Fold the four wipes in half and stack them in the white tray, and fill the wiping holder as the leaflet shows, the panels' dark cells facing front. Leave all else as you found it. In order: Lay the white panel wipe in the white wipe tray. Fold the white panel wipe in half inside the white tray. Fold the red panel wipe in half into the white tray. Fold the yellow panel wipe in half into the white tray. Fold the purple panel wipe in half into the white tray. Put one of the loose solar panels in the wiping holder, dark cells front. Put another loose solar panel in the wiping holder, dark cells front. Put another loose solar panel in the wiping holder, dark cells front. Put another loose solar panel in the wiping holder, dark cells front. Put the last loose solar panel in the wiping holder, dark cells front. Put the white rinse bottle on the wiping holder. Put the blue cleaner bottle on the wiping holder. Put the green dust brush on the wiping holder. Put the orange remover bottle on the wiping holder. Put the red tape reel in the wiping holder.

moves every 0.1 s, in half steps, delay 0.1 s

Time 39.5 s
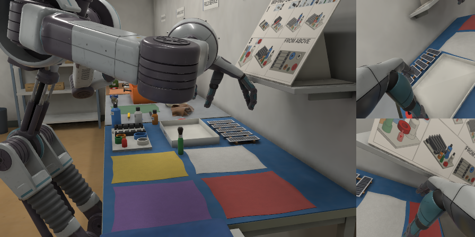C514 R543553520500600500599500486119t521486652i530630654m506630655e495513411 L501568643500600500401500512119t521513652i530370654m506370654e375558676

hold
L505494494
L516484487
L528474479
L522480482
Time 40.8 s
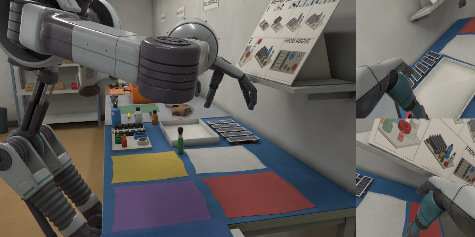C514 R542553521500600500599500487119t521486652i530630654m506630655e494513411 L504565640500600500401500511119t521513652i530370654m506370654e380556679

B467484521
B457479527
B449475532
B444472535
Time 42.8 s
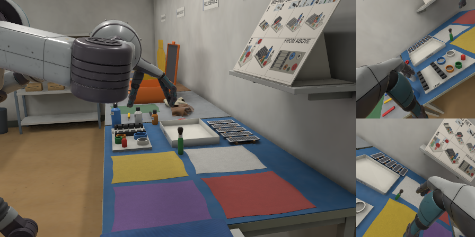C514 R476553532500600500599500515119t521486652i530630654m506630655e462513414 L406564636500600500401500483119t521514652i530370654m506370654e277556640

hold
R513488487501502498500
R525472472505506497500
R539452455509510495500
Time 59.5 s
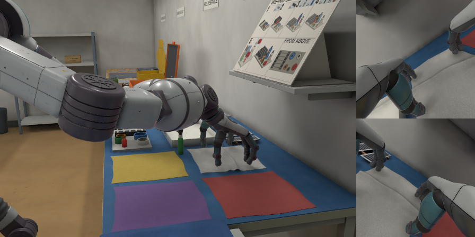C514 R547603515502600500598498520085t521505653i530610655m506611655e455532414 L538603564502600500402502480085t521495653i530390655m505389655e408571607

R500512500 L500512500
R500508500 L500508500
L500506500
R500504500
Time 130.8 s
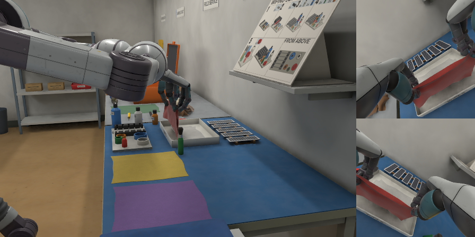C514 R499571589500600501598499520000t521547654i530566656m506564655e466523468 L489576638500600500402500480000t522453652i529434654m506433654e356512676

R506520502 L506522502
R507518501 L507522503
R507520501 L509522502
R512516502499500502500 L512516502
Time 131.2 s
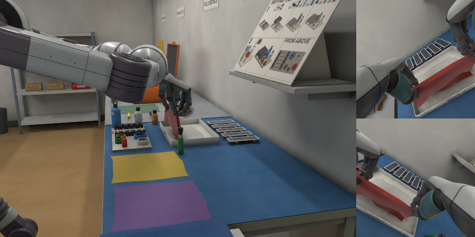C514 R501575589500600500598500520000t521547654i530566656m506564655e465524468 L491580639500600500402500480000t522453652i529434654m506433654e358513675

R517516504 L513514503
R522518505 L516514505499500502500
R522520505500500503500 L519516505500500503500e522504495
R523520503 L520516504500500503500
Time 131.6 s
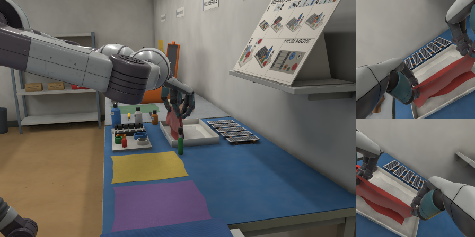C514 R504579590499600500598501520000t521547654i530566656m506564655e465525469 L494583639499600500402499480000t522453652i529434654m506433654e360515674

R524518502 L520514504
R523518503500500500500 L519512505499500502500
R523518503500500503500e500498510 L517512504
R523518503 L519514505500500503500
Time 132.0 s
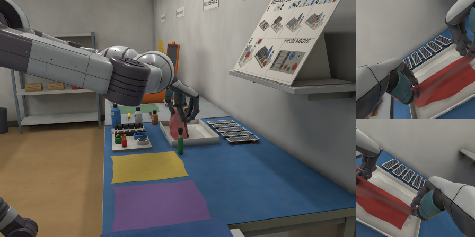C514 R509583591497600499598504520000t521547654i530566656m506564655e464526472 L498587640497600499402497481000t522453652i529434654m506433654e365517673

R525516505 L520516504
R522520505499500502500 L520516504
R523520503 L517516504499500502500
R523518503500500503500 L518514507
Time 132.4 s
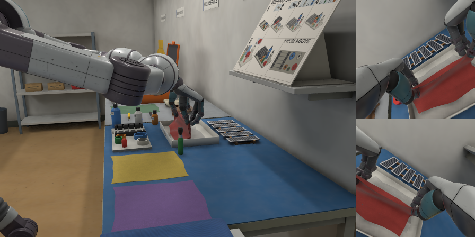C514 R514587592495600499598505520000t521547654i530566656m506564655e464527475 L502590641495600499402495481000t522453652i529434654m506433654e369519671

R520518504 L517514504500500503500
R520518504 L517514504
R520520504499500502500 L517516504
R520520504 L517516504499500502500
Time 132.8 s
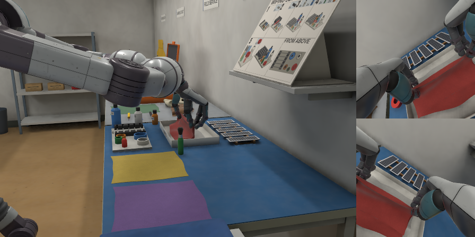C514 R518591593494600499598506520000t521547654i530566656m506564655e463528476 L505593642494600499402493481000t522453652i529434654m506433654e372521669

R520520504 L516516503
R520520504502500501500 L516516505500500503500
R520518504500500503500 L516516505
R520518504 L517514504
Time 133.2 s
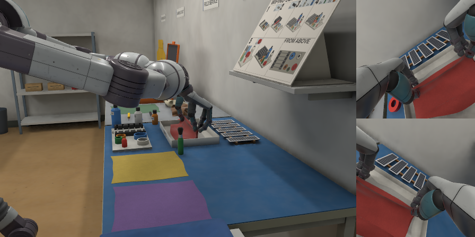C514 R522595594492600499598508520000t521547654i530566656m506564655e462529480 L509596642492600498402491481000t522453652i529434654m506433654e376523667

R519520502e499498514 L517516504499500502500
R519520502499500502500 L516516503
R519516502 L513512503500500503500
R513512503 L510508503
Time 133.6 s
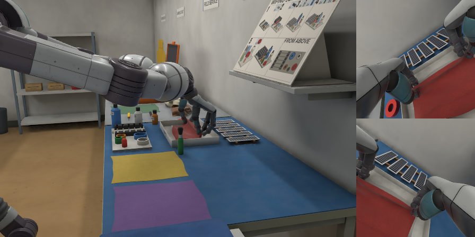C514 R527599595490599498598510519000t521547654i530565656m506564655e461529484 L513600643490599498402490481000t522453652i529434654m506433654e381526665

R507508501 L507506503
hold
R501500498500500500500
hold
hold
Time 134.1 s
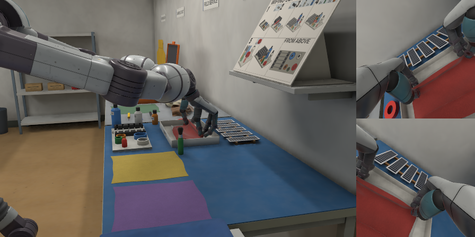C514 R528600595490599498598510520000t521546654i530565656m506564655e461529485 L514600643490599498402490481000t522453652i529434655m506433654e382526664

R494496498 L496496499
R488492496 L493492499
R484484495501500498500 L488488498500500497500
R478480495 L484486497
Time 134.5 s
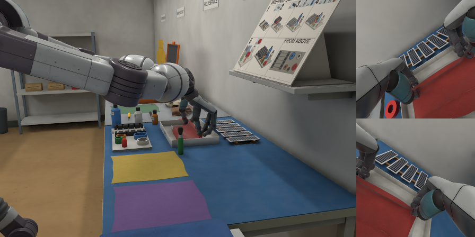C514 R526599594490599498598510520000t521547654i530565656m506564655e461529484 L513599643490599498402490481000t522453652i529434655m506433654e381526664

R475478495500500497500 L481484498
R475478495500500497500 L481482498500500497500e481484513
R477480494 L484484497
R477480494500500500500 L484484497501500498500
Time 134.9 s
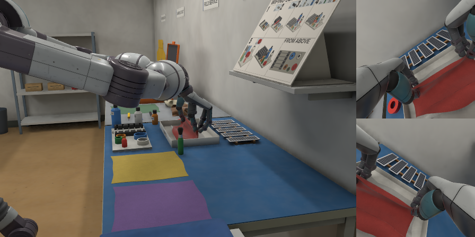C514 R521594593493600499598508519000t521547654i530566656m506564655e462529480 L509596642492600499402492481000t522453652i529434654m506433654e377524667

R475478495501500498500 L483486496501500498500
R475478495500500497500e507488485 L484484497
R475480495 L484484497498500499500
R475478495 L484484497500500497500
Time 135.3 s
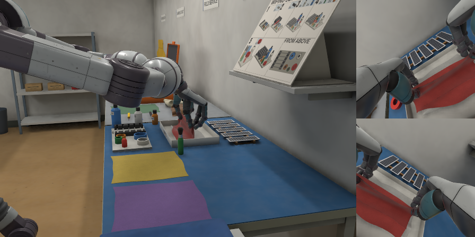C514 R515589592495600499598505519000t521547654i530566656m506564655e463527475 L506592641494600499402494480000t522453652i529434654m506433654e373521669

R474480494500500500500 L481486498
R474476494500500497500 L481482498500500497500
R475476493500500497500 L480482496500500497500
R474476494500500497500 L480482496500500497500
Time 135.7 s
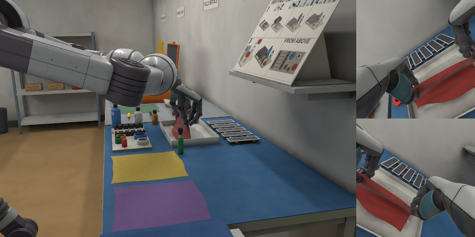C514 R511585591496600499598504519000t521547654i530566656m506564655e464527473 L502589641496600499402496480000t522453652i529434654m506433654e370519671

R471478495500500497500 L480482496500500497500
R471478495500498497500 L480482496500500497500
R472476493500500497500e506488487 L480484496501500498500
R474476494500500497500e506486489 L480484496501500498500
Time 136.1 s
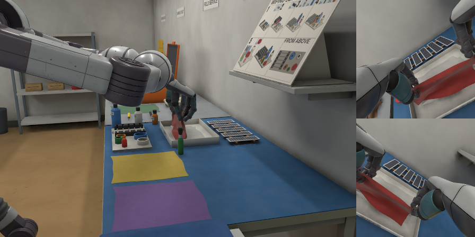C514 R504579590499600500598501520000t521547654i530566656m506564655e465525469 L497585640498600500402498480000t522453652i529434654m506433654e364517673

R478482495 L484486497500500497500
R483490496500500500500 L488490498500500497500
R491494498 L493496502
hold
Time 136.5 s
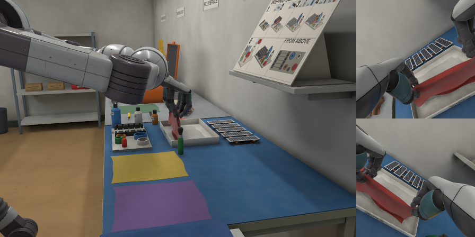C514 R500577589500600500598500519000t521547654i530566656m506564655e465525468 L495583639500600500402500480000t522453652i529434654m506433654e361515674

hold
hold
hold
hold
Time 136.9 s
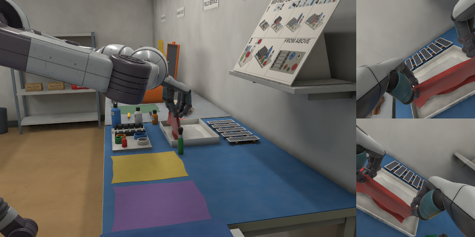C514 R500577589500600500598500519000t521547654i530566656m506564655e465524468 L495583639500600500402500480000t522453652i529434654m506433654e361515674

hold
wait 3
R500502500 L502502501
R500506500 L502506501
R503510500 L502510501
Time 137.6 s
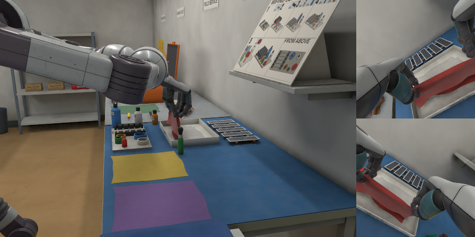C514 R500577589500600500598500519000t521547654i530566656m506564655e465525468 L495583639500600500402500480000t522453652i529434654m506433654e361515674

R503512500 L502512501
R503514500 L504514501
R503514500 L503514503
R503512500 L502510501
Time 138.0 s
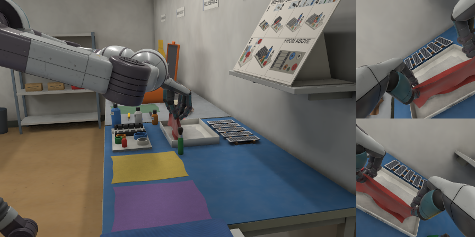C514 R501580589500600500598500519000t521547654i530566656m506564655e465526468 L495586639500600500402500480000t522453652i529434654m506433654e361516674

R502508501 L502506501
R500504500 L502504501
hold
hold
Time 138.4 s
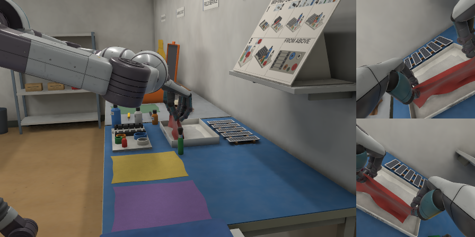C514 R501581589500600500598500520000t521547654i530566656m506564655e465527468 L496587639500600500402500480000t522453652i529434654m506433654e362517674

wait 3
R503502500 L503500503
R504504501 L507500503
R506506499 L513500503
R507508501 L517500504
R510512500 L517502504
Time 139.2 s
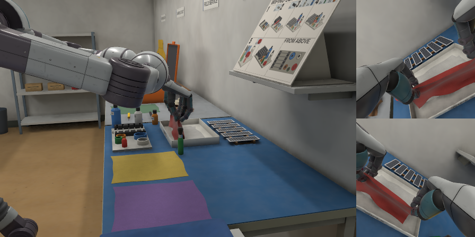C514 R502581590500600500598500520000t521547654i530566656m506564655e465527469 L497587640500600500402500480000t522453652i529434654m506433654e363517673

R514512501 L517506504
R519514502499500502500 L515510504500500503500
R520516504500500503500e499496507 L515510504e517500495
R520518504500500503500 L515512504500500503500
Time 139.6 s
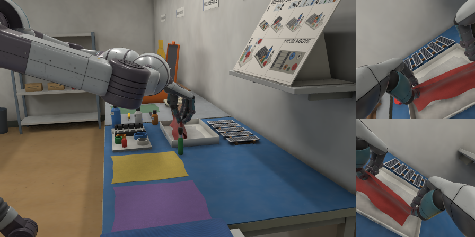C514 R505584590499600500598501520000t521547654i530566656m506564655e464528470 L500588640499600500402499480000t522453652i529434654m506433654e366519672

R522516502 L513514503
R522518502500500503500 L513514503499500502500
R520516504500500503500 L513512503499500502500
R520516504500500503500 L513510503500500503500
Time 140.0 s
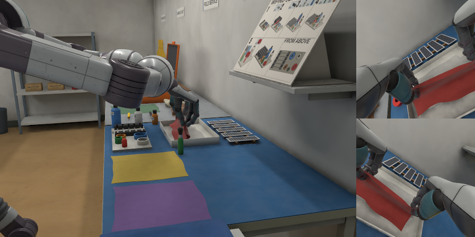C514 R509588591497600500598503520000t521547654i530566656m506564655e464528472 L503591641497600500402497480000t522453652i529434654m506433654e369520671

R520516504499500502500 L513512503500500503500
R520518504499500502500 L513512503500500503500
R520518504500500503500 L515514504500500503500
R519518502500500503500 L513514503499500502500
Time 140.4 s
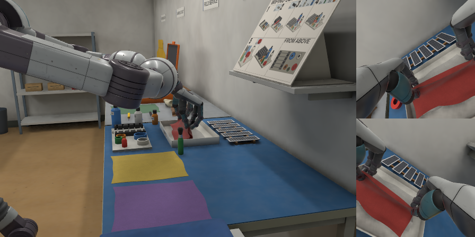C514 R513591592495600499598505520000t521547654i530566656m506564655e463529475 L506594642495600499402495480000t522453652i529434654m506433654e374522669

R519518502 L513514503499500502500
R520518504499500502500 L510514503500500503500
R520518504500500503500 L510514503500500503500
R520518504500500503500 L513514503499500504500
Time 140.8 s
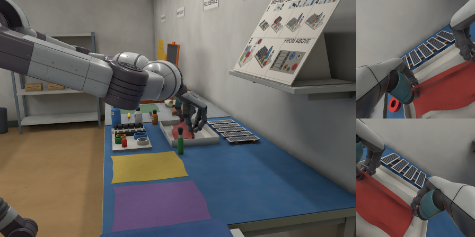C514 R518595593493600498598507520000t521547654i530566656m506564655e462530478 L509597642493600499402493481000t522453652i529434654m506433654e377524667

R519518502e500498513 L513514503
R520516504500500503500 L513514503
R519516502 L512514502499500502500
R516514503 L510510503
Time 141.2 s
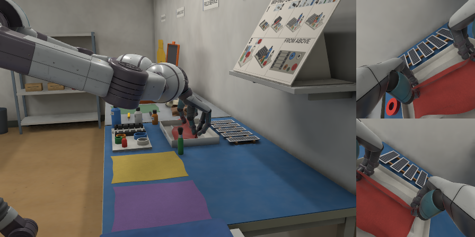C514 R522599593490600498598510520000t521547654i530566656m506564655e461530481 L512600643491600498402491481000t522453652i529434654m506433654e380525665

R512510502500500500500 L507508503
L503504503502500501500
hold
hold
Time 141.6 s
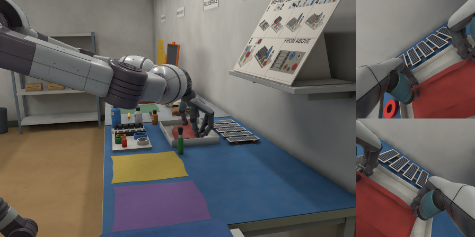C514 R523601594490599498597510520000t521547654i530566656m506564655e461530482 L513601643490599498402489481000t522453652i529434654m506433654e381526664

hold
hold
hold
R504502501497500510500 L503502503498500509500
R507504501495500519500 L506502502495500519500
